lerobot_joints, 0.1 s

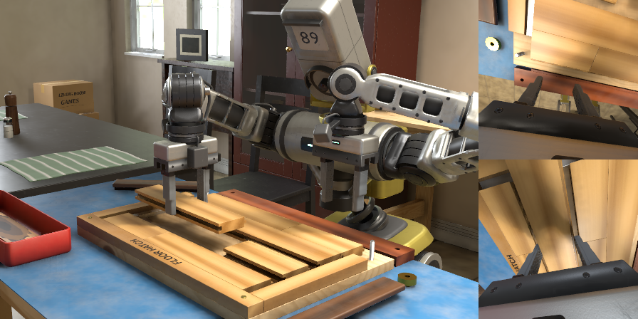R joints 113 3 -97 57 -67 98 -32, 508 0 933, 0 0 -100, -100 7 0, 62. L joints 130 57 -98 117 -59 102 -122, 337 224 956, 0 0 -100, -7 -100 0, 60. Torso joints 228. Base. Camera 1230 859 1287, -69 -69 -23, -71 71 1
{"right_j1.pos": 113.0, "right_j2.pos": 3.1, "right_j3.pos": -97.3, "right_j4.pos": 56.8, "right_j5.pos": -67.4, "right_j6.pos": 97.7, "right_j7.pos": -32.3, "right_grip.pos": 56, "left_j1.pos": 129.7, "left_j2.pos": 57.2, "left_j3.pos": -98.4, "left_j4.pos": 117.1, "left_j5.pos": -59.4, "left_j6.pos": 102.3, "left_j7.pos": -122.2, "left_grip.pos": 55, "t1.pos": 227.7, "forward.pos": 0.0, "left.pos": 0.0, "turn_left.pos": 0.0}

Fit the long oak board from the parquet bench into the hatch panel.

{"right_j1.pos": 112.1, "right_j2.pos": 2.4, "right_j3.pos": -97.6, "right_j4.pos": 56.9, "right_j5.pos": -67.9, "right_j6.pos": 96.5, "right_j7.pos": -31.8, "right_grip.pos": 47, "left_j1.pos": 129.7, "left_j2.pos": 57.2, "left_j3.pos": -98.4, "left_j4.pos": 117.1, "left_j5.pos": -59.4, "left_j6.pos": 102.3, "left_j7.pos": -122.2, "left_grip.pos": 55, "t1.pos": 227.8, "forward.pos": 0.2, "left.pos": 0.0, "turn_left.pos": 0.0}
